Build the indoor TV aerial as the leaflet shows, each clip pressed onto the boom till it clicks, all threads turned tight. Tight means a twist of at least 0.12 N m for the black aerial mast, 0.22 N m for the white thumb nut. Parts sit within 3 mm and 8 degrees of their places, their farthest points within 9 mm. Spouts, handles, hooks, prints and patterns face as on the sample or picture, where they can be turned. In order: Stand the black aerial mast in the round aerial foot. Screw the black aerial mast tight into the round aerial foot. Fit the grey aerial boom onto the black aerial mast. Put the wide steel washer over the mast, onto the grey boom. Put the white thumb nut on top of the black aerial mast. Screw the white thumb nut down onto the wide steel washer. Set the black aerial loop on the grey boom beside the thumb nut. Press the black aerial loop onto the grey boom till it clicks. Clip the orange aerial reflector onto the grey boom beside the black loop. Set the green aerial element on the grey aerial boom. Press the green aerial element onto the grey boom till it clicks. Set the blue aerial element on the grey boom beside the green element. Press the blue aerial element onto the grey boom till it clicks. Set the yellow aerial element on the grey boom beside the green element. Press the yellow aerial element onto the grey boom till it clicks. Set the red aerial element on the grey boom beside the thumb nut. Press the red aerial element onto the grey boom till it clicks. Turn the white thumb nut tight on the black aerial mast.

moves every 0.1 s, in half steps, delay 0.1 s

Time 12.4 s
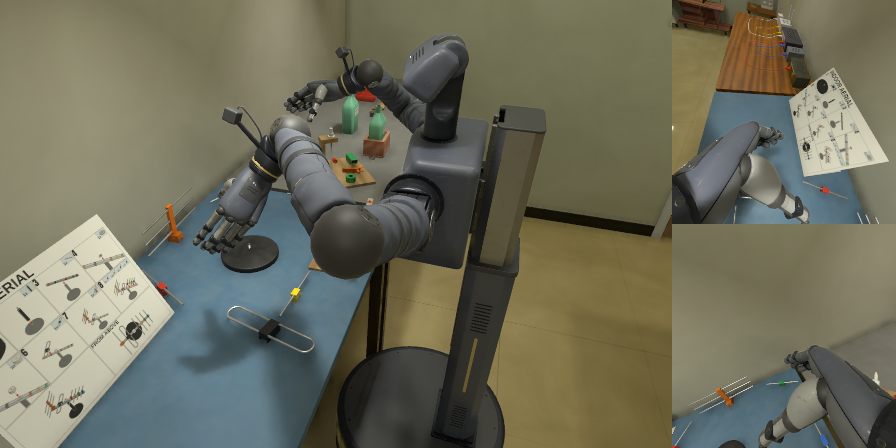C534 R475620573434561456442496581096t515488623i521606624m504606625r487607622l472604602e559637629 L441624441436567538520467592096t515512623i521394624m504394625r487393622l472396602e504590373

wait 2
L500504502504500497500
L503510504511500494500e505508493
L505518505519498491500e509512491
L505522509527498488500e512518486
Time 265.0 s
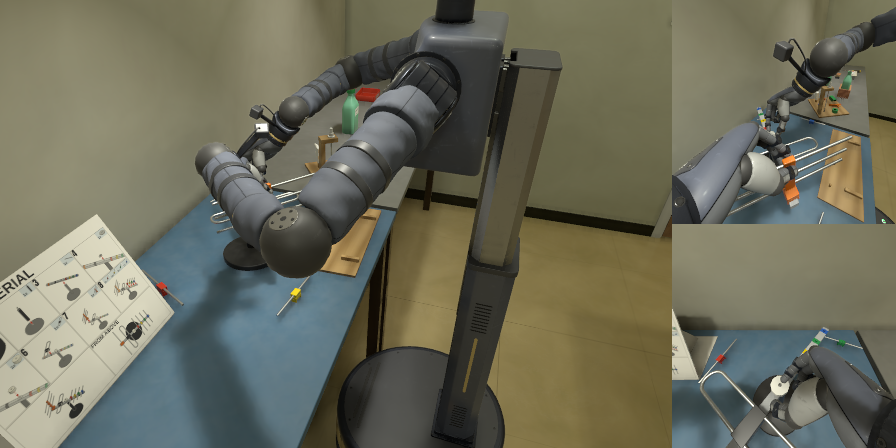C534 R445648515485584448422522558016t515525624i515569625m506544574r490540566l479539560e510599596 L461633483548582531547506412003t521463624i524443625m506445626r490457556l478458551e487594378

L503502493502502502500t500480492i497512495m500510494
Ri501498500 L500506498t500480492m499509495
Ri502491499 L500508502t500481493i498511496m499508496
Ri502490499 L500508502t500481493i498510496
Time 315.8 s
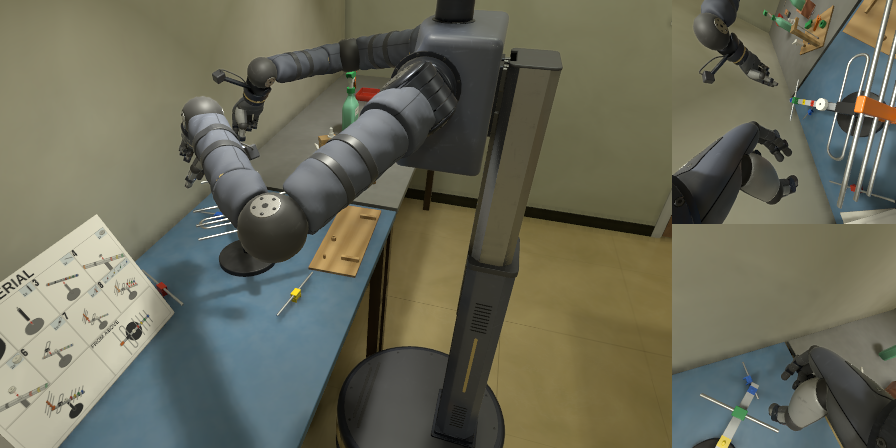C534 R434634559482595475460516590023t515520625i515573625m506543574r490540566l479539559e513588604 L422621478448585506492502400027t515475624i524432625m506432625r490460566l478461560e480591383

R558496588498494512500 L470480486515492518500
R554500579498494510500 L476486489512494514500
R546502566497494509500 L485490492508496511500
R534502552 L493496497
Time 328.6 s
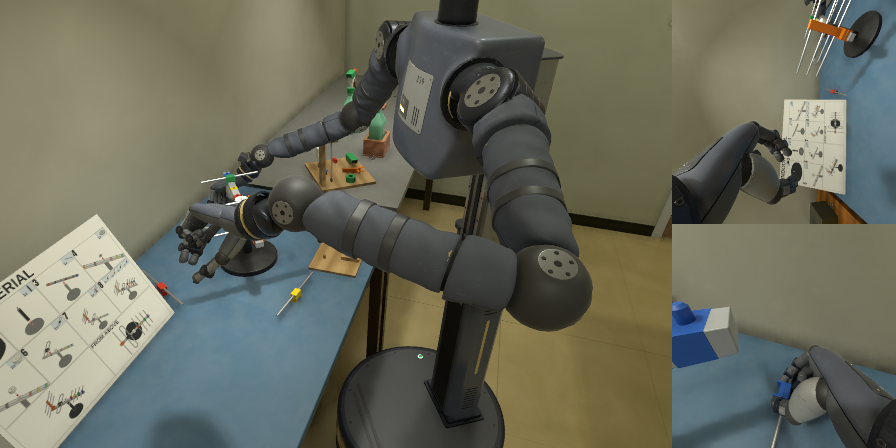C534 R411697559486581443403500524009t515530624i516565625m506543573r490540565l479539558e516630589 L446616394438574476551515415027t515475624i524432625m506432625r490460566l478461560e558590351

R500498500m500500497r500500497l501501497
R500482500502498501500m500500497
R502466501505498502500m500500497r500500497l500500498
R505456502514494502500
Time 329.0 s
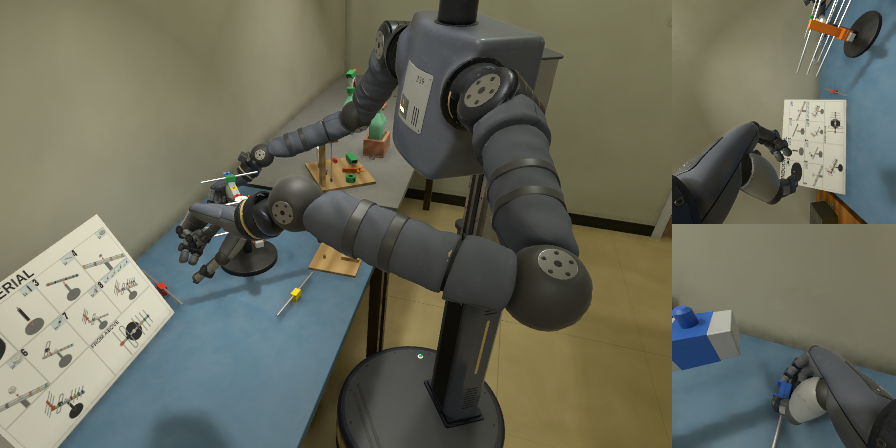C534 R411695559486581443403500523008t515531624i515565625m506543569r490540561l479540555e516629590 L446616394438574476551515415027t515475624i524432625m506432625r490460566l478461560e558590351

R512452503525490503500m500500497r500501497l500500498
R518450508531486505500
R526454511531486505500m500500497l500501498
R531458514532486506500m500501498r499501498
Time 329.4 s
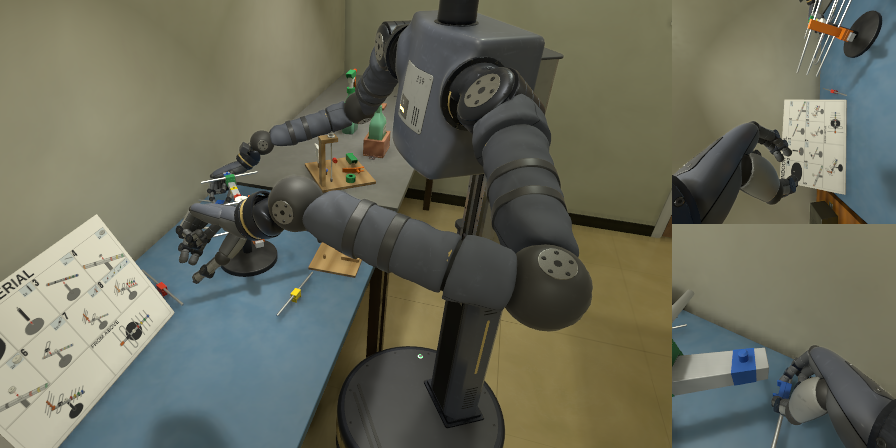C534 R413686561487589457402494516008t515531624i515565625m506543566r491541558l479540553e519624596 L446616394438574476551515415027t515475624i524432625m506432625r490460566l478461560e558590351

R537464515533486504500
R541468516533486504500
R543472517532486506500m500501499r500502499l500501499
R546478519532486506500
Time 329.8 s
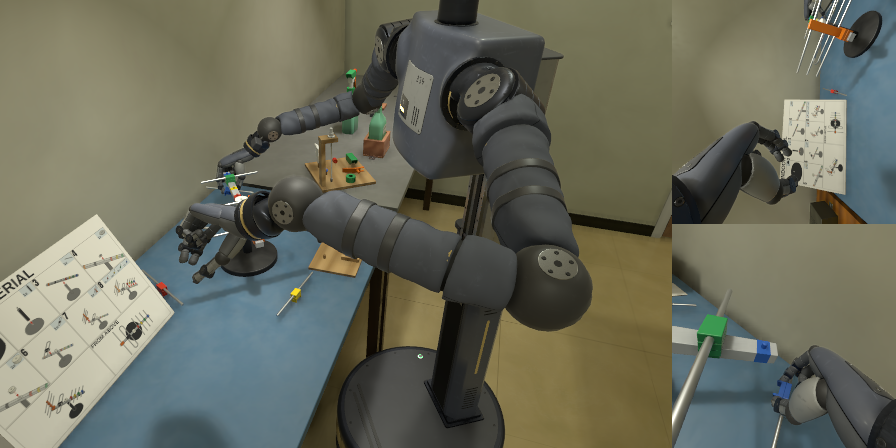C534 R421678565487597478401488504009t515531624i515565625m506544564r490542556l479541551e525619603 L446616394438574476551515415027t515475624i524432625m506432625r490460566l478461560e558590351

R549484518533486504500
R550486516533486504500
R551492514533486504500
R553498513533486504500
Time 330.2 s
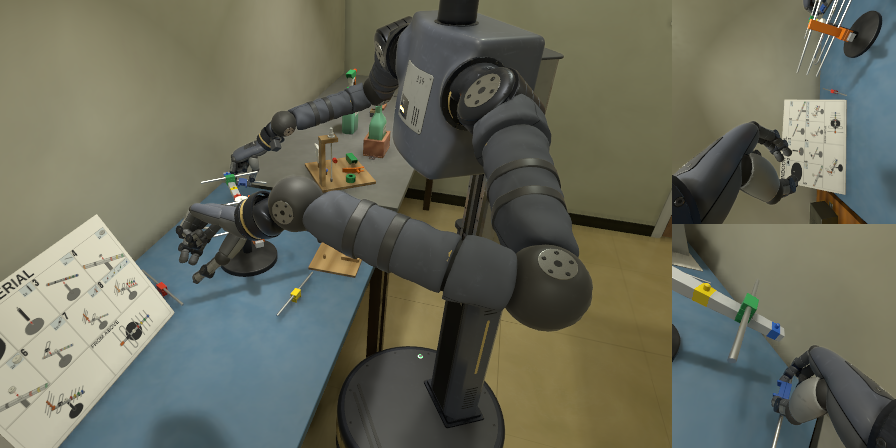C534 R431674570484599501402484490009t515531624i515565625m506545563r490543556l478542550e534615607 L446616394438574476551515415027t515475624i524432625m506432625r490460566l478461560e558590351

R554502511532486506500
R553508508532486506500
R552516506533486504500
R550524501533486504500
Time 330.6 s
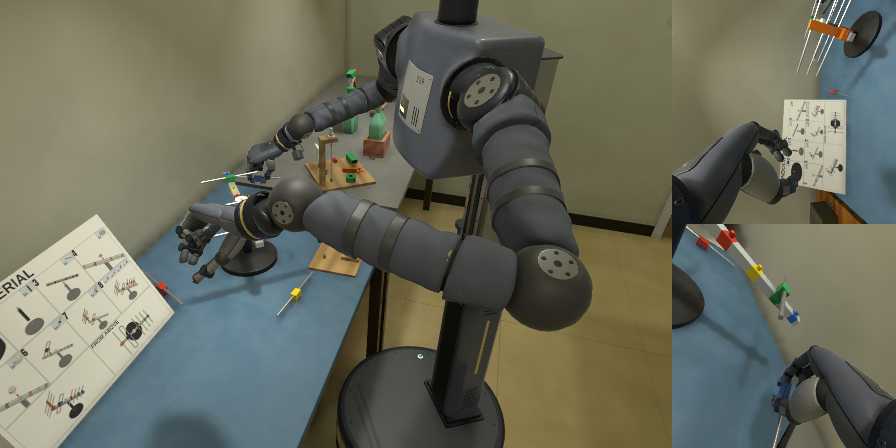C534 R442674573479595523404484476009t515531624i515565625m506545563r490543556l478542550e543613608 L446616394438574476551515415027t515475624i524432625m506432625r490460566l478461560e558590351

R549532498533486504500
R546538494532486506500
R542540490532486506500
R539544487533486504500e533532465
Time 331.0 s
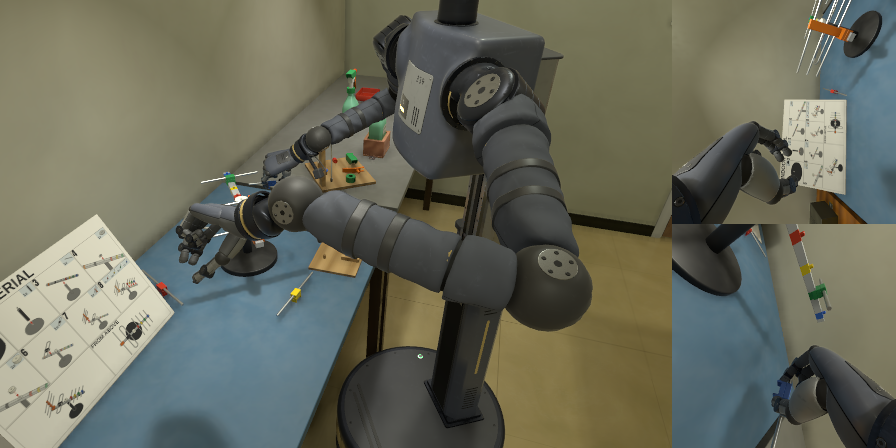C534 R453680574472586543408489463009t515531624i515565625m506545563r490543556l478542550e553617604 L446616394438574476551515415027t515475624i524432625m506432625r490460566l478461560e558590351

R533544484533488504500e530532463
R529540484531488505500e527530464
R524534486524490504500
R518528488518492504500
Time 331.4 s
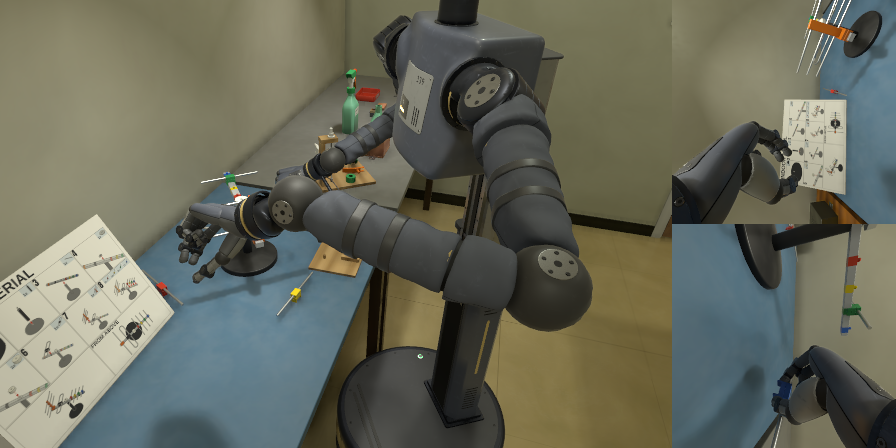C534 R460688571464572560412496452009t515531624i515565625m506545563r490543556l478542550e560624596 L446616394438574476551515415027t515475624i524432625m506432625r490460566l478461560e558590351

R513520490514494502500
R507512494508496501500
hold
hold
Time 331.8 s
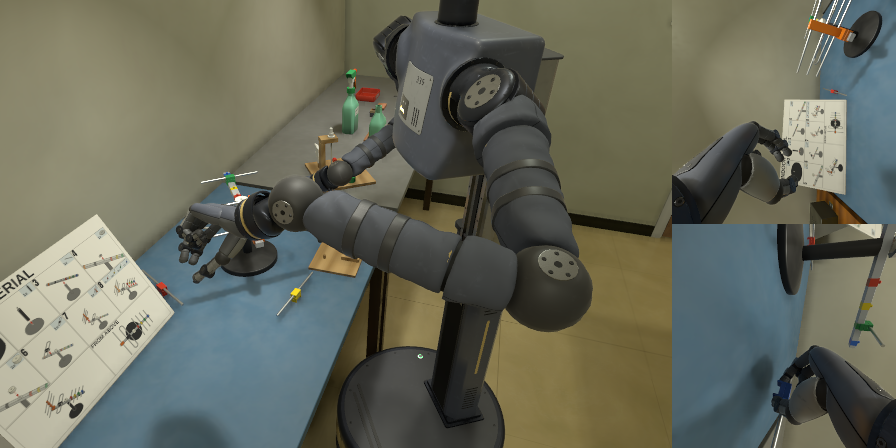C534 R463693569460564565415500448009t515531624i515565625m506545563r490543556l478542550e563627591 L446616394438574476551515415027t515475624i524432625m506432625r490460566l478461560e558590351

hold
R500510500504500502500
R500520500506500505500
R503522499
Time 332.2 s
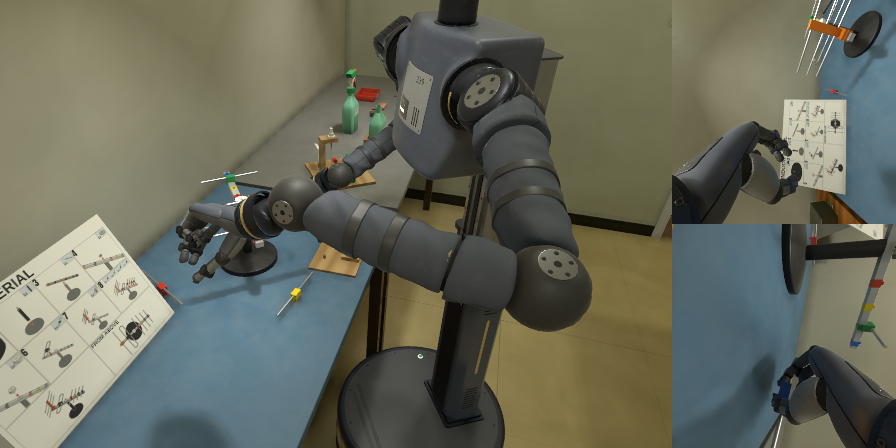C534 R462694569459563566415500448009t515531624i515565625m506545563r490543556l478542550e563628591 L446616394438574475551515415027t515475624i524432625m506432625r490460566l478461560e558590351

R503516499502500501500
R501510498
hold
hold
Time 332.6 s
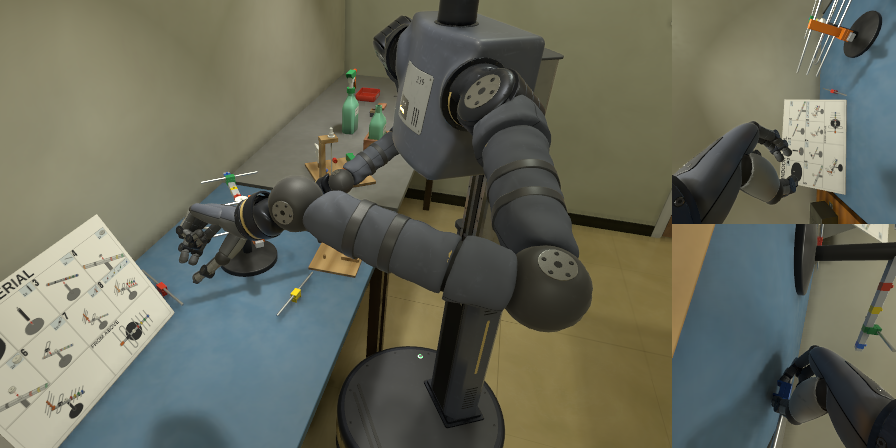C534 R463697569458561567415500448009t515531624i515565625m506545563r490543556l478542550e564630587 L446616394438574476551515415027t515475624i524432625m506432625r490460566l478461560e558590351

hold
R499498502t501509498i501492498
R499496502t500499500i500499500
Rt500498500i500502500
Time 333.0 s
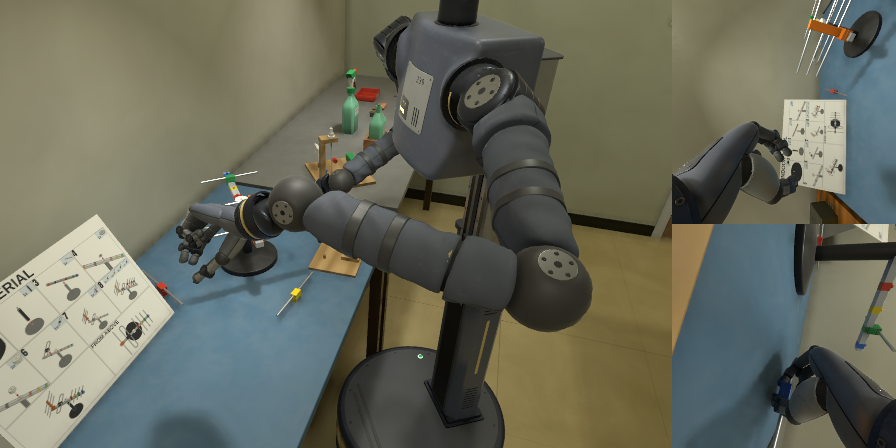C534 R463697569458561567415499448010t515530624i515565625m506545563r490543556l478542550e564630587 L446616394438574476551515415027t515475624i524432625m506432625r490460566l478461560e558590351

Rt500497500i500503500
Rt500497500i500504500
Rt500492500i500507500m500499503r500499502l500499501
Ri500505500m500499507r500496504l501498505
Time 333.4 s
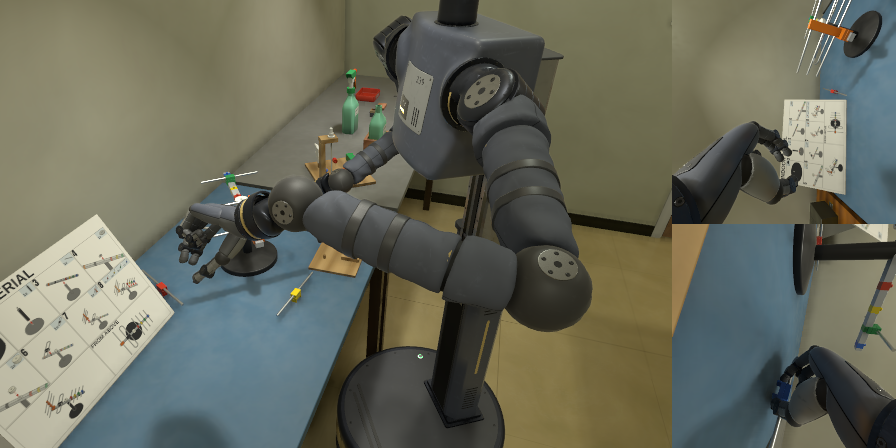C534 R463697569458561567415499448015t515527624i515569625m506545563r490543556l478542550e564630588 L446616394438574476551515415027t515475624i524432625m506432625r490460566l478461560e558590351

Rm500498507r500499505l500498504
Rm500499507r500499503l501498504
Rm500500505r500500506l500499504
hold
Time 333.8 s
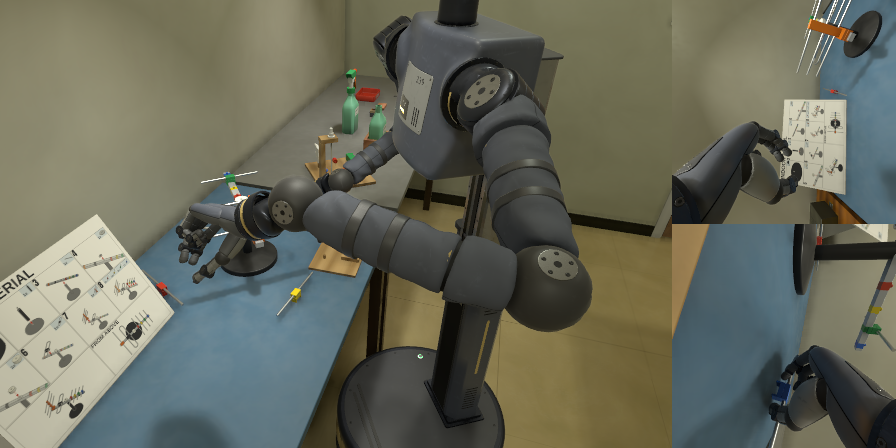C534 R463697569459561567415499448022t515521624i515573625m506543571r490541560l478539555e564630588 L446616394438574476551515415027t515475624i524432625m506432625r490460566l478461560e558590351

Rr500499505l500501503
R502498496m500500501r500500502l501500502
R509490484
R519480471499500502500
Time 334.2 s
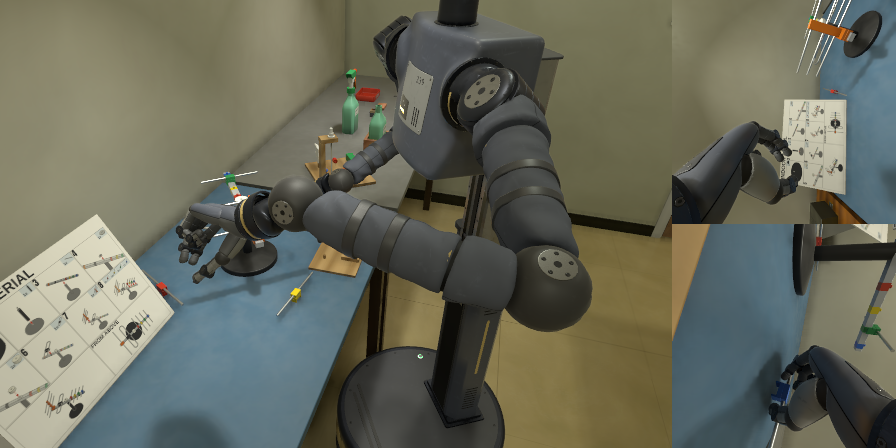C534 R463696569459561567415499448023t515520624i515574625m506543574r490540566l479539559e564630588 L446616394438574476551515415027t515475624i524432625m506432625r490460566l478461560e558590351

R522472466494504504500
R521468468489508506500
R513460482479512508500
R503454499473516512500e523486502
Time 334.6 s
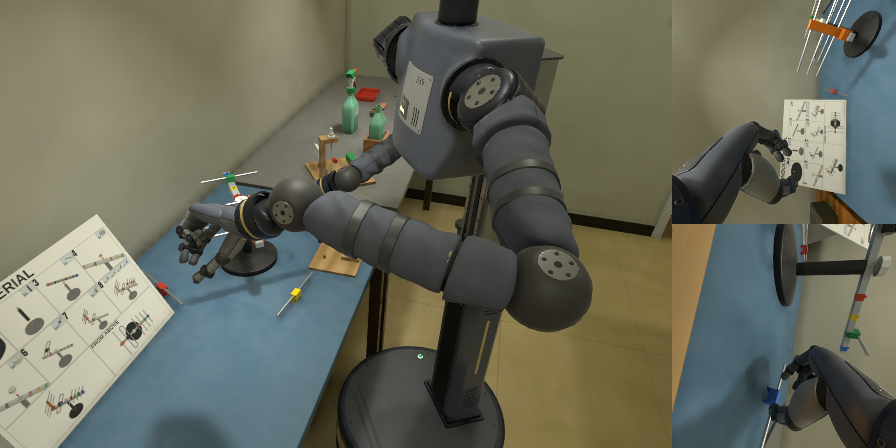C534 R467690562459564565413493451023t515520624i515574625m506543574r490540566l479539559e569630585 L446616394438574476551515415027t515475624i524432625m506432625r490460566l478461560e558590351

R498458510473516512500
R495466515475514511500
R493472515481512509500
R492480512486508507500
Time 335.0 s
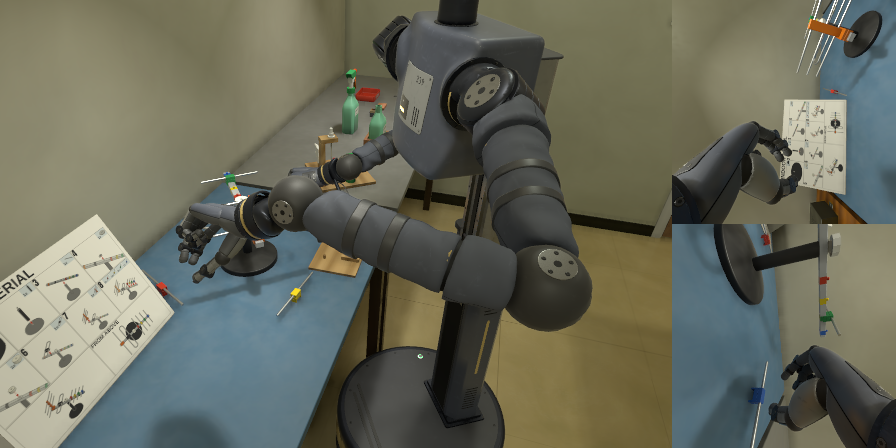C534 R467682564460573556409478464023t515520624i515574625m506543574r490540566l479539559e573627585 L446616394438574475551515415027t515475624i524432625m506432625r490460566l478461560e558590351

R495490506
R498498504497502501500
hold
hold
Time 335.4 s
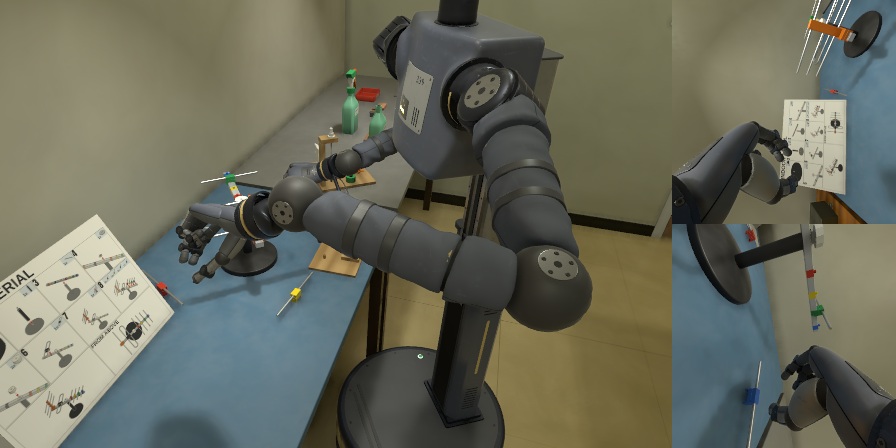C534 R466680565460575553409474468023t515520624i515574625m506543574r490540566l479539559e574626586 L446616394438574476551515415027t515475624i524432625m506432625r490460566l478461560e558590351

hold
Rt500496500i500505501m500500504
Rt500487502i502513502m499504522
Rt500476501i505524501m498525543
Rt500473498i506526498m499549546
Rt500480497i506519497m501558529
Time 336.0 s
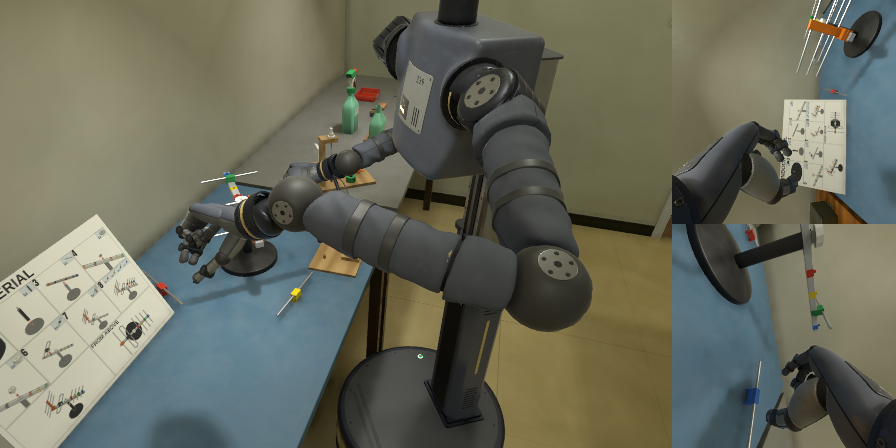C534 R466680565460575553409474468044t515508626i517587627m505547597r490540566l479539559e574626585 L446616394438574476551515415027t515475624i524432625m506432625r490460566l478461560e558590351

Ri504509498m502537509
Rm502520500
hold
Rt500503501i501496501m500496500
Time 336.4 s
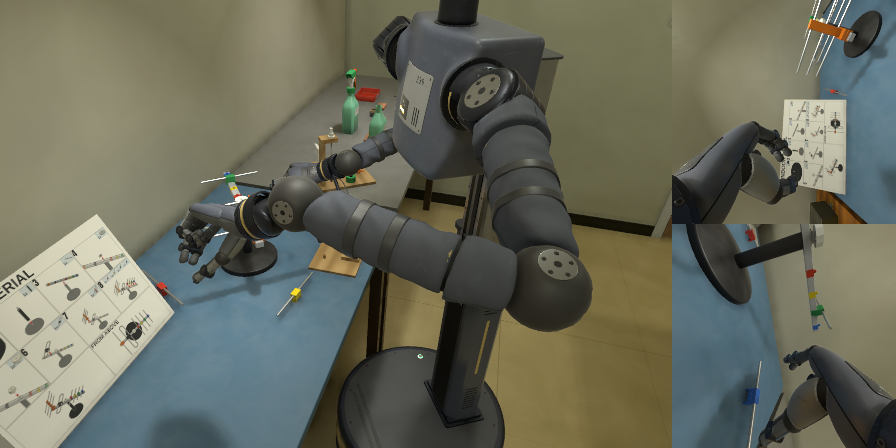C534 R466680565460575553409474468096t515488623i523605625m506602626r490540566l479539559e574626585 L446616394438574476551515415027t515475624i524432625m506432625r490460566l478461560e558590351

R499500502493508501500t500512501i501488500m500489499
R498500504486514502500t500515501
R497498507479520502500t500512500i500493499m500489500
R496498509475524502500t500510499i500492499m500487500
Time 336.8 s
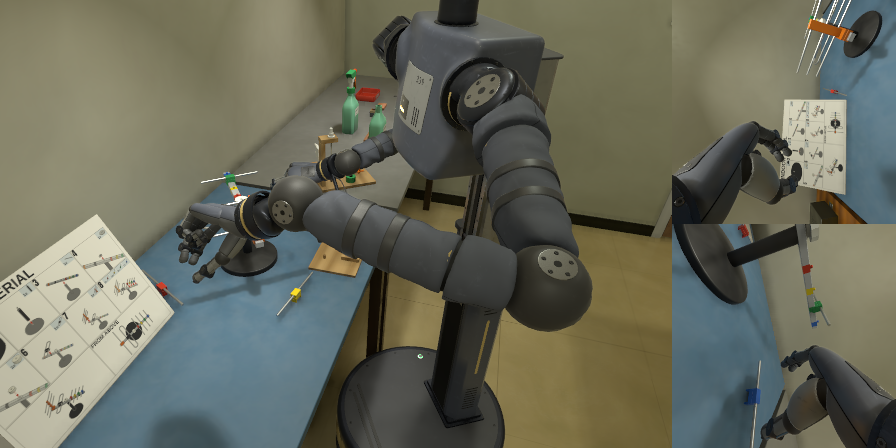C534 R466681565462577551408472474080t515499625i524593626m506595625r490540566l479539559e575627584 L446616394438574475551515415027t515475624i524432625m506432625r490460566l478461560e558590351

R496500509475526502500t500512500i500488500m500488500
R496500509475526502500t500514500i500488500m500488500
R496500509472528503500t500513500i500488500m500488500e500512480
R496500509472528503500t500510500i500488500m500488500
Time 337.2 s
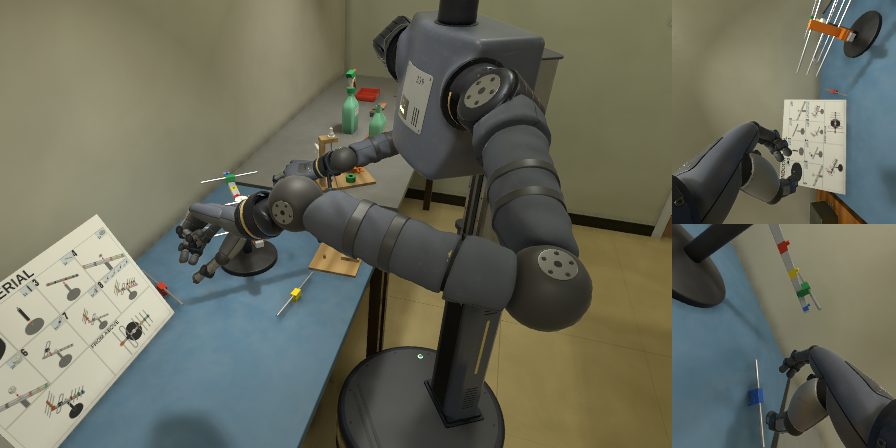C534 R465681567470585542405468497054t515512624i524581625m506581625r490540566l479539559e576630579 L446616394438574476551515415027t515475624i524432625m506432625r490460566l478461560e558590351

R498500510475526502500t500509500i500489500m500495500
R498500510475526502500t500502500i500495500m500495500
R498500510475526502500t500502500i500497500
R498500510474526504500m500499500
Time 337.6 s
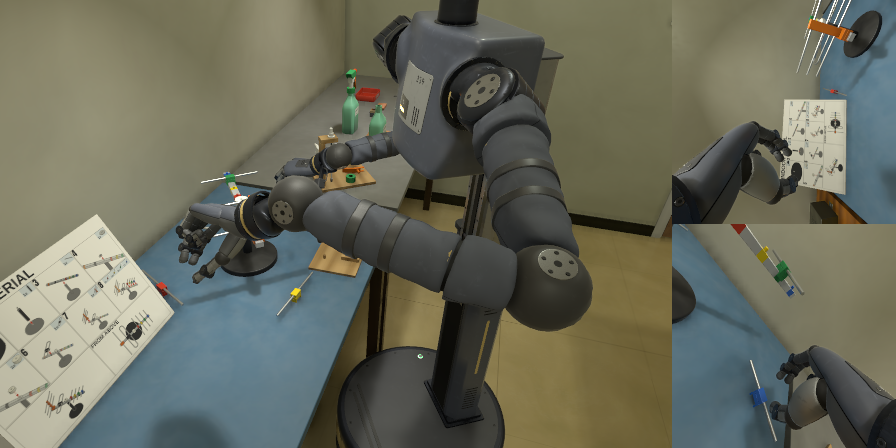C534 R465681568476592530408468523031t515523624i524569625m506571625r490540566l479539559e575633574 L446616394438574475551515415027t515475624i524432625m506432625r490460566l478461560e558590351

R498500510472526503500t501506499i499496499m500498499r500500499l500500499
R498502510473526501500t500501500i500499500m500499500r499500500l500500501
R498502510475526502500t501507499i500496499m500496499r500500499l500500499
R498502510475526502500t500498500i500502500m500501500r500500501l500500501
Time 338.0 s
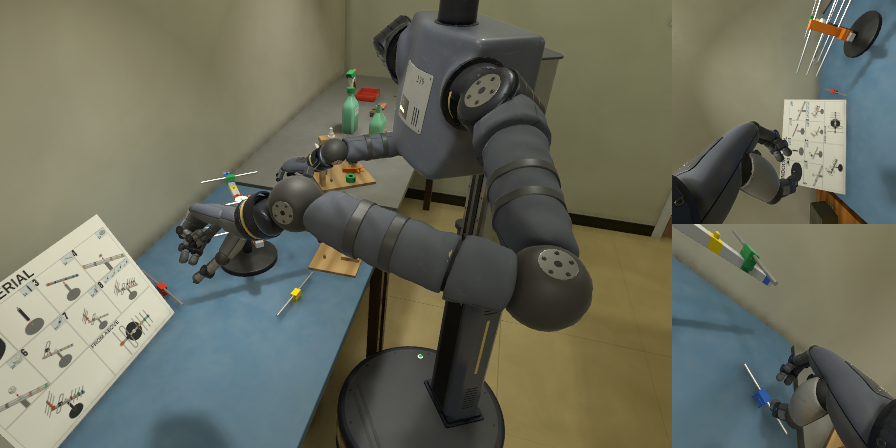C534 R464681570478596515415474546026t515526624i523566625m506568625r490540566l479539559e575635569 L446616394438574476551515415027t515475624i524432625m506432625r490460566l478461560e558590351

R498502510473526501500t500499500m500501500e491508496
R498500510472526503500i500503501e488500517
R499500513475526502500e489500510
R500502511475526502500e492506494
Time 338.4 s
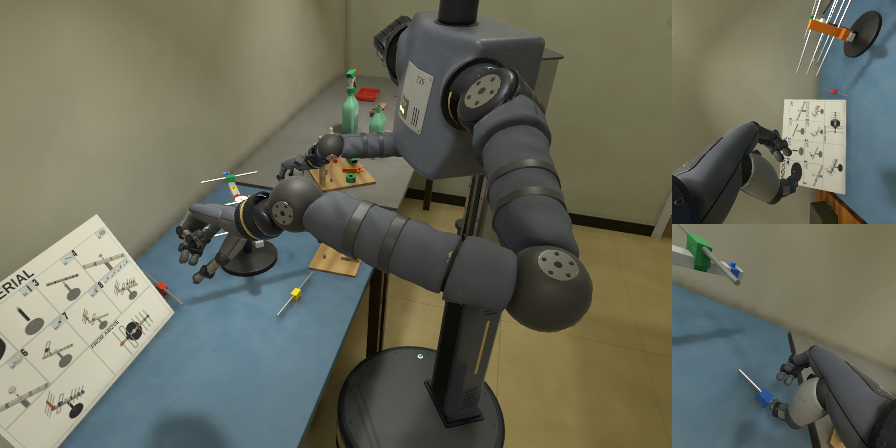C534 R464682571478598500427484566027t515526624i523568625m506568625r490540567l479539560e573637568 L446616394438574476551515415027t515475624i524432625m506432625r490460566l478461560e558590351

R499502508477524503500e492508488
R499502506479520502500e493504501
R499500506484516502500e492498512
R499502506489512500500e493496515
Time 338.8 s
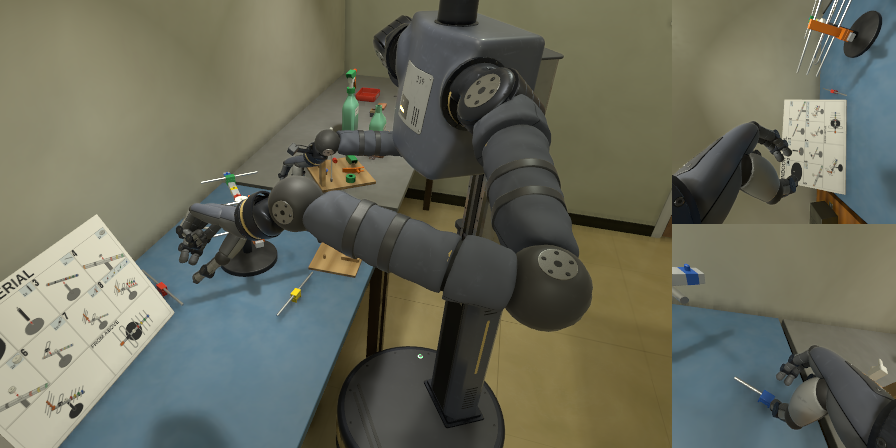C534 R464682573475596487440496580028t515525624i524568626m506568625r490540567l479539560e572638568 L446616394438574476551515415027t515475624i524432625m506432625r490460566l478461560e558590351

R499502502494506499500
R500500500
hold
hold
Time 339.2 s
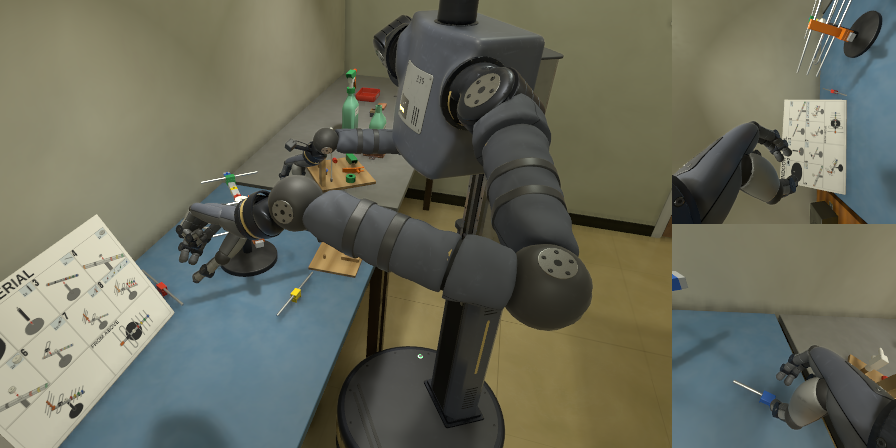C534 R463683573475595483444500583028t515525624i524568626m506568625r490540567l479539560e571637569 L446616394438574475551515415027t515475624i524432625m506432625r490460566l478461560e558590351

R495518496
R492538494
R494544495
R495540498t500503501i500495500m500497501
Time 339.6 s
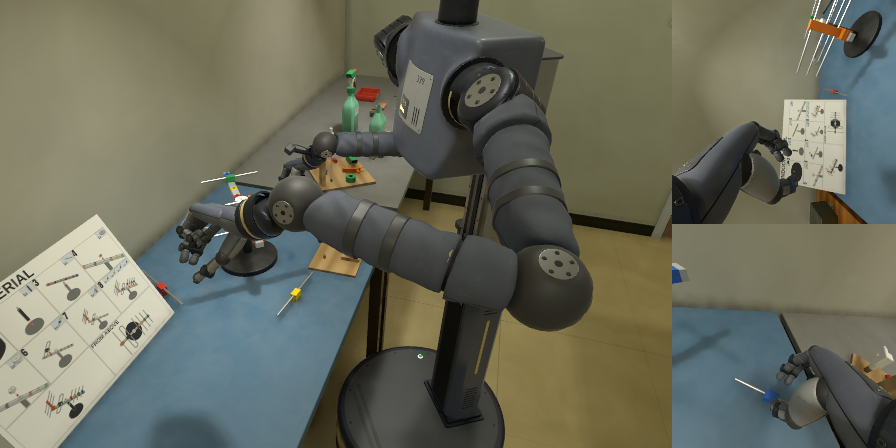C534 R463686572475595483444500583028t515525624i524568626m506568625r490540567l479539560e570638568 L446616394438574476551515415027t515475624i524432625m506432625r490460566l478461560e558590351

R495532496t500504501i500494500m500496501
R497526497501500503500t500505500i500494499m500496500e497504497
Rt500506500i500494500m500494500e500502500
Rt500506500i500495500m500494500
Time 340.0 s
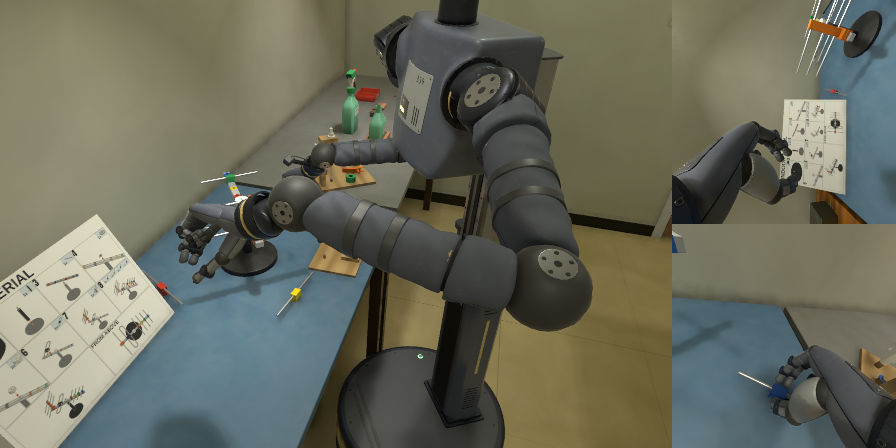C534 R462694571474595483444500583020t515529625i524563625m506565626r490540567l479539560e569640566 L446616394438574476551515415027t515475624i524432625m506432625r490460566l478461560e558590351

R500500500i500496500m500495500
Rt500500499i500499500m500494500
Rt501508497i499496498m500496498r500500499l500500499
Rt501516494i498492497m499494496r500500497l501500497
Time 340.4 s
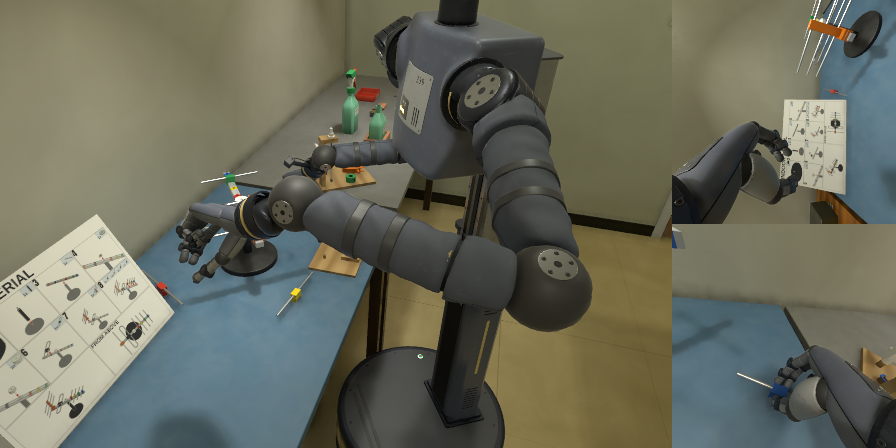C534 R462694572474595483444499583013t515532625i524560626m507560626r490540567l479539560e569640566 L446616394438574476551515415027t515475624i524432625m506432625r490460566l478461560e558590351

Rt502523492i498490496m499492495
Rt502521493r500500497
Rr500500497l501500497
Rr500500497
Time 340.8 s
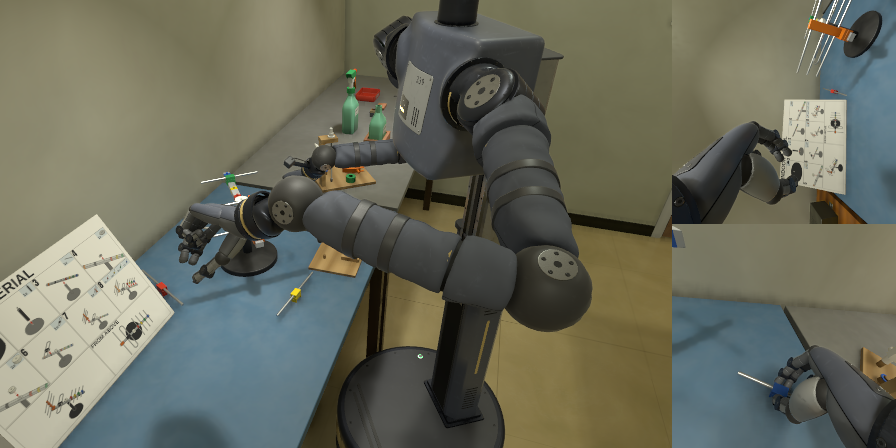C534 R462694572474595483444499583010t515533624i523559625m506559625r490540564l479539557e569640566 L446616394438574476551515415027t515475624i524432625m506432625r490460566l478461560e558590351

R499496502r500500497 L500500504
R499480502r500500497l500500498 L501502531496498498500
R498458499 L503506563494494495500
R490436498500502500500r500501497l500501498 L504508589492490494500
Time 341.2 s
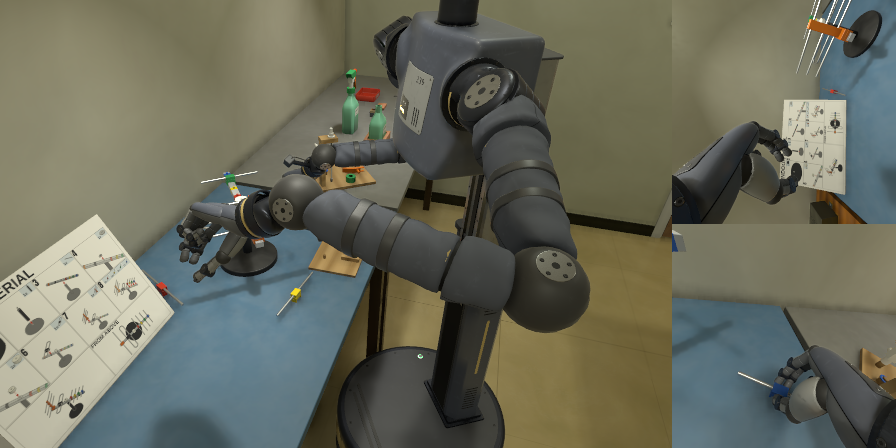C534 R462692572474595483444499583010t515533624i523559625m506559625r490540560l479539554e569640566 L446617396438574475551514415027t515475624i524432625m506432625r490460566l478461560e557591351

R481420494500506500500e476504509 L504510605490488493500
R472408490500508500500e459512508 L503508611490488493500
R466404487500510500500r499501499l500501499e443520501 L502508613487488494500
R460404486500510500500e425524497 L505508612487486494500
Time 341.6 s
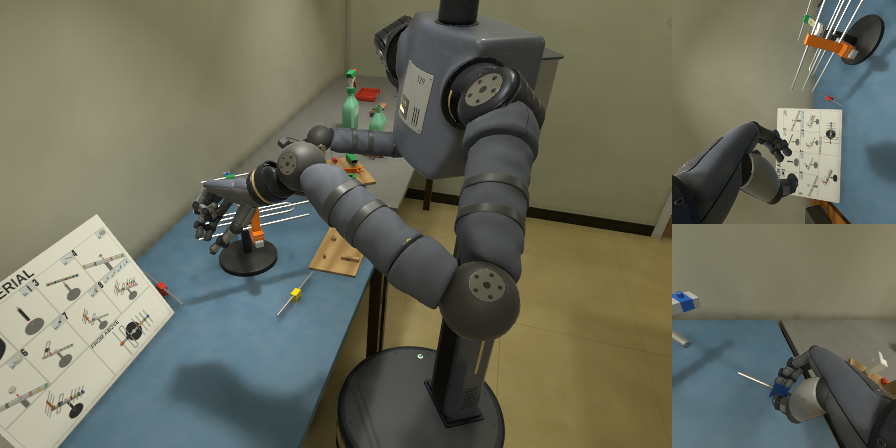C534 R458676570473595484447499585010t515533624i523559625m506559625r491541558l479540552e565641568 L447618417444575465558505419027t515475624i524432625m506432625r490460566l478461560e540603359

R455406484500510500500e408522494 L506508610490488493500
R445412480500510500500t502520493r500501499l500501499e392520491 L506508599490490493500
R436422476502510501500 L504508585491490496500
R423444466502510501500 L503506567493492497500
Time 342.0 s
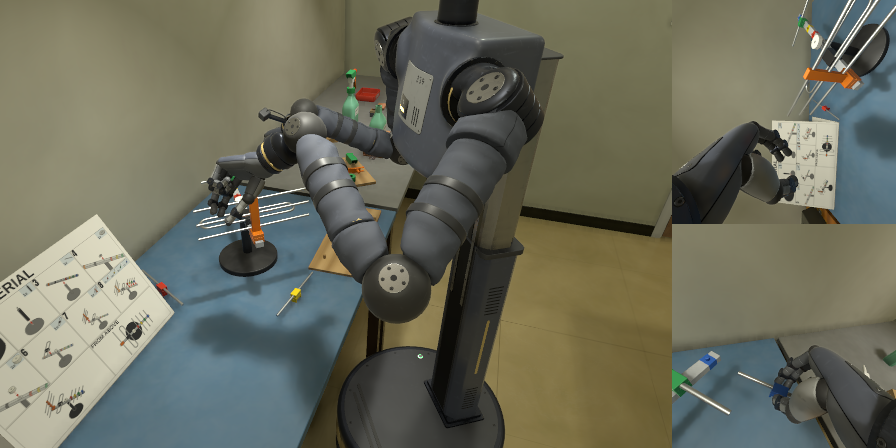C534 R448656567471595486454499589010t515533624i523559625m506559625r490541557l479541551e546646566 L449620440451574454565496424027t515475624i524432625m506432625r490460566l478461560e519612377

R417468456500510500500 L502504549495494496500
R423490452499510502500 L502502525
R436504456501508503500e434496466 L501502507
R453510464502506501500e456496476
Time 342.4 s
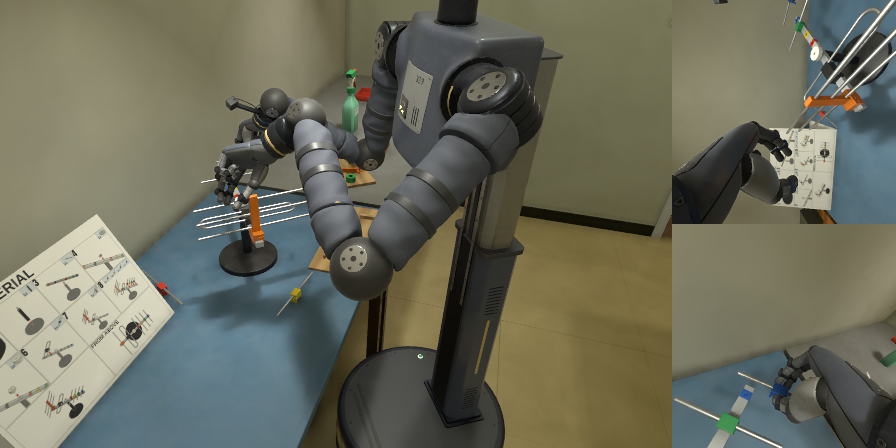C534 R431648559470595489461498592010t515533624i523559625m506559625r490542556l478542551e522647559 L449621451455573449569492428027t515475624i524432625m506432625r490460566l478461560e510613389

R467510472
R483508484499502502500
hold
R500500500
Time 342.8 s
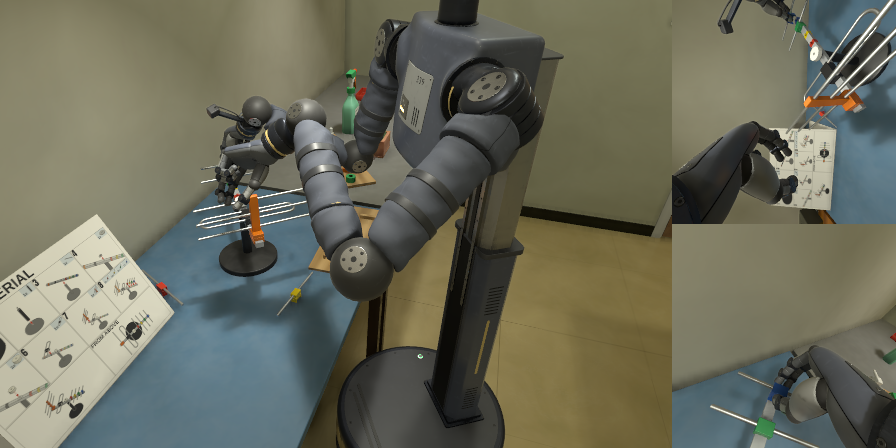C534 R424650553469595491464497593010t515533624i523559625m506559625r490542556l478542551e515646554 L449621451455573449569492428027t515475624i524432625m506432625r490460566l478461560e510614389

hold
hold
hold
R500506500499500502500
R500510500498500504500
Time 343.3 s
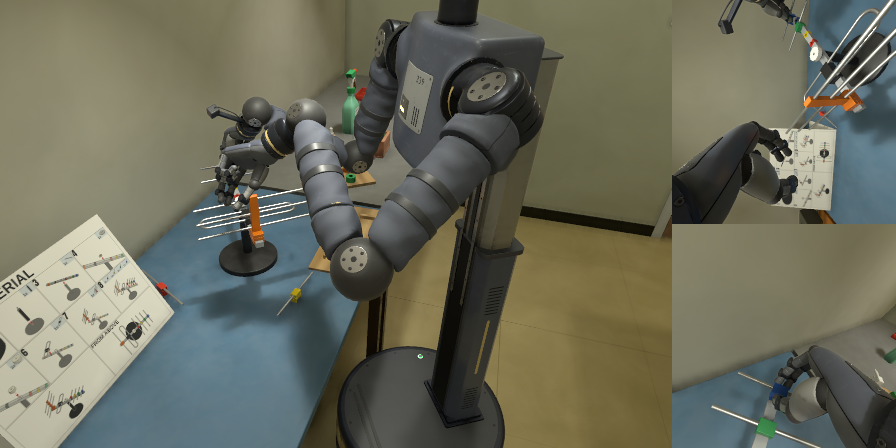C534 R423650552469594491464497593010t515533624i523559625m506559625r490542556l478542551e515646554 L449621451455573449569492428027t515475624i524432625m506432625r490460566l478461560e510614388

R500512500
R500510500
R500512500
R500512500
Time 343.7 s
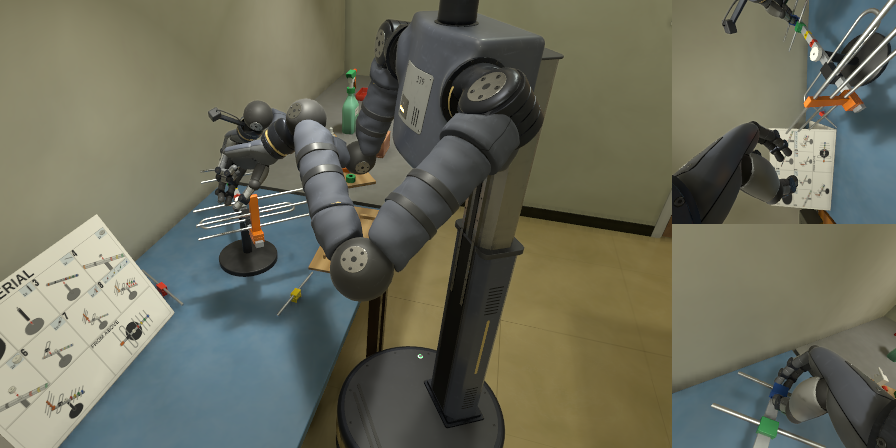C534 R423652552467594490464498593010t515533624i523559625m506559625r490542556l478542551e517646554 L449621451455573449569492428027t515475624i524432625m506432625r490460566l478461560e510614388

hold
hold
hold
L490494522
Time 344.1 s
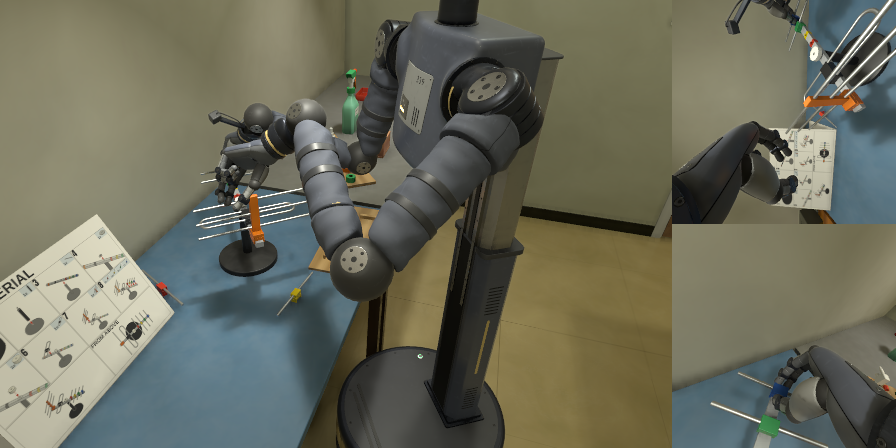C534 R423654552467594490464498593010t515533624i523559625m506559625r490542556l478542551e518647554 L449621451455573449569492428027t515475624i524432625m506432625r490460566l478461560e510614388

Rt501515495i499492497m500494497r500501499 L481490548498500499500
R499502502t500505499i500497499m500498499r500501500 L472494573496498498500
Rt500499500i500501500m500501500r500499500 L468500586494494499500
Rt500498500i500502500m500502500r500499500 L475508594492492499500
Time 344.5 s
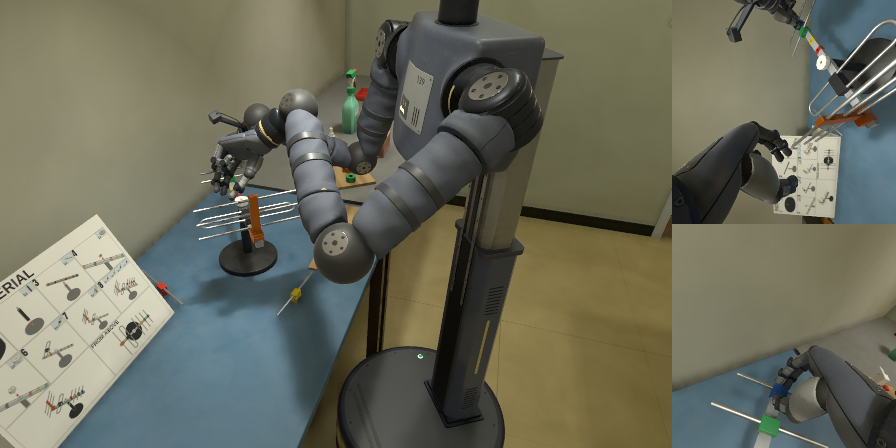C534 R423654552467594490464497593012t515533624i524559625m506560625r490543556l478542551e518647554 L445620462456573447569490429027t515475624i524432625m506432625r490460566l478461560e503613398

Rt500497500i500504500m500503500 L484514594493492497500
R502492501498498505500t500497500i500505500m500504500 L499526591493494497500e473490591
R502484501494496508500t500494500i500507500m500506500r500499502l500499504 L513540585492494499500e474476574
R502480501496496505500t501496500r500499506l500499503 L525556566492494499500e476468548
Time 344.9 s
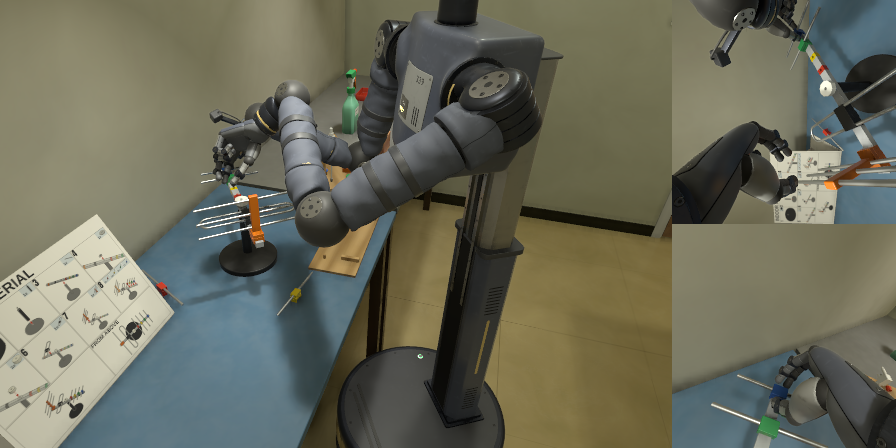C534 R423653553465593488463498593020t514529624i524564625m506563625r490542556l478542551e518647554 L442625482461570440573484434027t515475624i524432625m506432625r490460566l478461560e495611419

R501482498r500499505l501498506 L533568543493494497500e482472529
R500482496l500500503 L531570518495494498500e496496518
R499482493496500498500m500501500r500500502l500500503 L524564504496494498500e508516510
R499484487486500496500r500500502l500500502 L517552497497496497500
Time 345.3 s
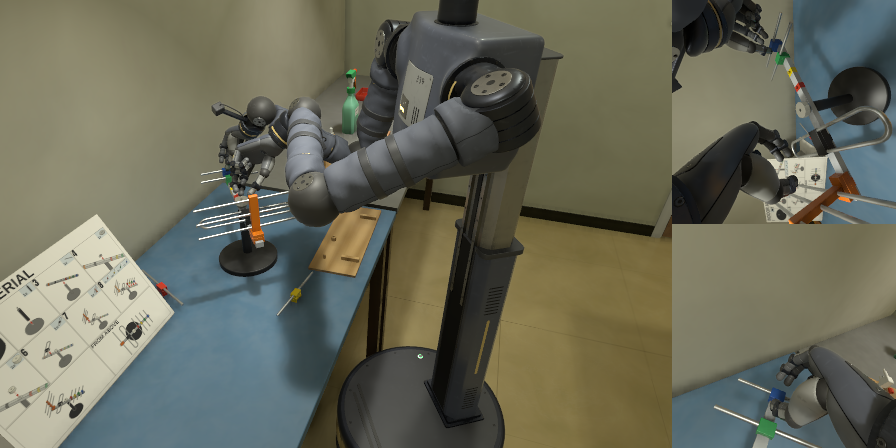C534 R423649552464592487462499593027t515526624i524568625m506567625r490540562l478540556e518647555 L449638490465567434576479439027t515475624i524432625m506432625r490460566l478461560e491606427

R498490479477500492500 L511540494
R498498479478500490500r500500502e478496490 L506532496498498499500
R499504482482500492500r500500502l500500501e484496502 L503528499e513522501
R499514493r500500502 L500524500e513522501
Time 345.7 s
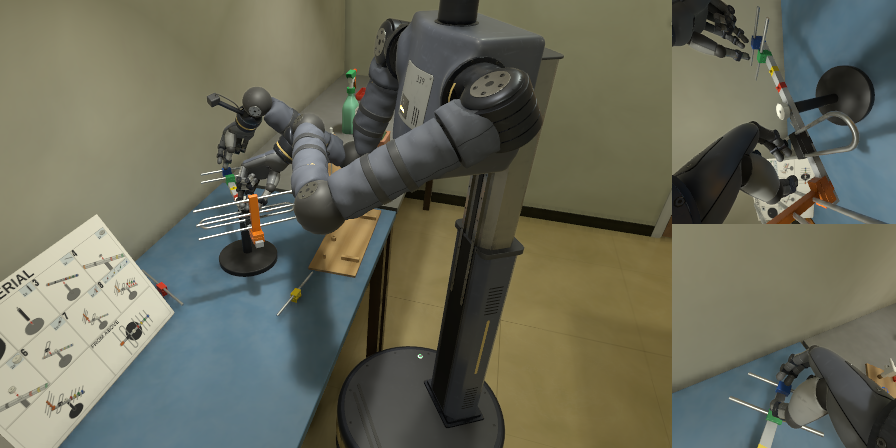C534 R423647548469591473462514592027t515525624i524568625m506568625r490540564l478540558e514646552 L451647489467566433577477441027t515475624i524432625m506432625r490460566l478461560e494610427

R500524500497500497500r500500502 L498520499
R501528503500500496500 L499518497
R499532502498500495500m500503502l501499501 L498522495i501497501
R500540500499498493500 L496528494
